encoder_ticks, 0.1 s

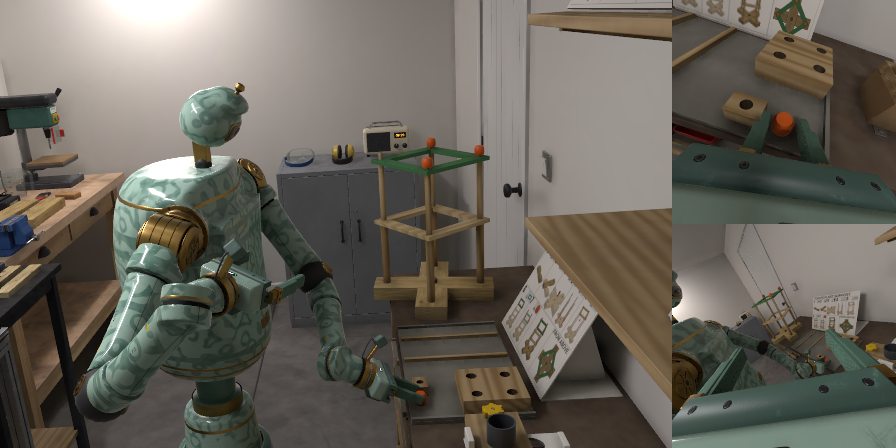R joints -13 48 58 119 -71 103 -63, 285 -362 488, 36 93 -7, 90 -37 -23, 110. L joints 41 -5 -88 62 8 -98 -44, 499 -11 37, 83 26 -49, 30 -95 0, 38. Torso joints 413. Base. Camera 625 -1446 911, -19 94 -30, 98 18 -7
1904,2595,2709,3406,1240,3220,1337,110,2515,1996,1050,2749,2136,927,1548,38,413,0,0,2048

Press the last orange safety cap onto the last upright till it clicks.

1904,2595,2709,3406,1240,3220,1336,110,2516,1989,1042,2724,2130,950,1551,38,414,0,0,2048
